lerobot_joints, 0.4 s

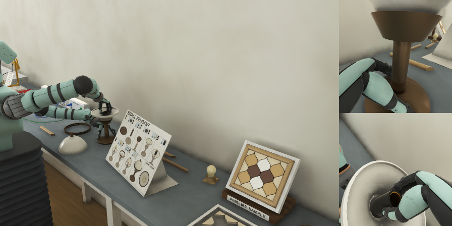R joints 104 66 -101 109 -129 59 -126, 537 -178 179, 0 0 -100, 99 14 0, 30, tips 12 18 104, 19 60 105, 3 61 105. L joints 60 1 -43 44 100 -41 10, 536 -179 27, -33 -69 -64, -87 49 -9, 81, tips 13 11 103, 18 -89 104, 4 -90 105. Torso joints 283. Base. Camera -430 -1727 845, 65 67 -35, 72 -70 0
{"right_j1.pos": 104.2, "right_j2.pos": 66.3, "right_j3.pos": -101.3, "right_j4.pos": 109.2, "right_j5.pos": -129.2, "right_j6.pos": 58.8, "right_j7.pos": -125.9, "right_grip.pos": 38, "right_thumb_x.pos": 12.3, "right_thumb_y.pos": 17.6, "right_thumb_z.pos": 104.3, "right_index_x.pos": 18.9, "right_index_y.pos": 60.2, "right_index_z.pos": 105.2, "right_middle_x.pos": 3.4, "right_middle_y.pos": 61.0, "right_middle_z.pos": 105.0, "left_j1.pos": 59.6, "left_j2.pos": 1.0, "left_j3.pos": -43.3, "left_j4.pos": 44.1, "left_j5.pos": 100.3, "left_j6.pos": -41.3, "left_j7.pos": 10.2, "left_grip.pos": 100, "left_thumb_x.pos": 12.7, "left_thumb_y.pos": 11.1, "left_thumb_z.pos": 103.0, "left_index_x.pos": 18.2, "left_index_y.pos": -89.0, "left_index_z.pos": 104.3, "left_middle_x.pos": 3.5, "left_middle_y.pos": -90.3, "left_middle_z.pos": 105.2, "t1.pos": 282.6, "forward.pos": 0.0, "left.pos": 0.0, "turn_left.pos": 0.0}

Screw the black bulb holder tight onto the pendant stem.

{"right_j1.pos": 109.6, "right_j2.pos": 52.0, "right_j3.pos": -104.7, "right_j4.pos": 101.8, "right_j5.pos": -136.6, "right_j6.pos": 94.8, "right_j7.pos": -92.8, "right_grip.pos": 20, "right_thumb_x.pos": 14.4, "right_thumb_y.pos": 27.2, "right_thumb_z.pos": 102.4, "right_index_x.pos": 16.9, "right_index_y.pos": 53.3, "right_index_z.pos": 103.2, "right_middle_x.pos": 3.4, "right_middle_y.pos": 58.0, "right_middle_z.pos": 104.0, "left_j1.pos": 59.7, "left_j2.pos": 0.3, "left_j3.pos": -43.0, "left_j4.pos": 42.4, "left_j5.pos": 100.8, "left_j6.pos": -41.6, "left_j7.pos": 8.9, "left_grip.pos": 91, "left_thumb_x.pos": 3.0, "left_thumb_y.pos": -10.7, "left_thumb_z.pos": 106.0, "left_index_x.pos": 18.2, "left_index_y.pos": -89.1, "left_index_z.pos": 104.6, "left_middle_x.pos": 0.6, "left_middle_y.pos": -68.4, "left_middle_z.pos": 105.2, "t1.pos": 282.2, "forward.pos": 0.0, "left.pos": 0.2, "turn_left.pos": 0.0}
